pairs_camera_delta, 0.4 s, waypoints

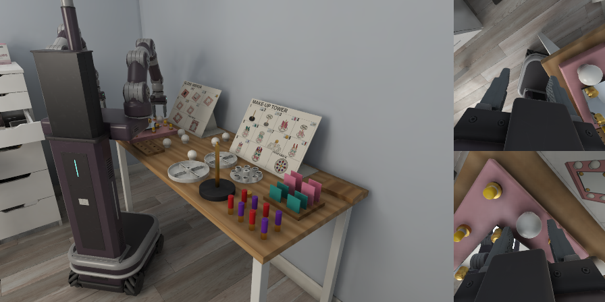R -430 -231 1837, -1 92 39, 100 1 2, 57. L -789 -243 1767, 1 91 42, 100 2 -7, 62. Base. Camera 600, 1 -92 -40

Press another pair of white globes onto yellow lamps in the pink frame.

R: position x=+34 y=-24 z=-19 rotation rx=+4.0 ry=+10.5 rz=+3.7 grip=+5 | L: position x=+116 y=-7 z=+24 rotation rx=+3.2 ry=+24.6 rz=+7.9 | base forward=+0 left=+0 turn_left=+0.0
